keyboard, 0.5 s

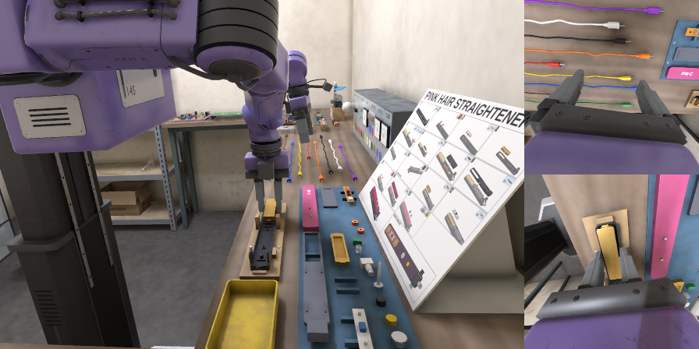R -2 314 714, 0 100 0, 100 0 -10, 30. L 124 227 1039, 16 99 -3, -24 0 -97, 94. Base. Camera 348, -2 32 95, 100 7 0

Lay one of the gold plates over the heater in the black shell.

R> d2 r30 s4 x1
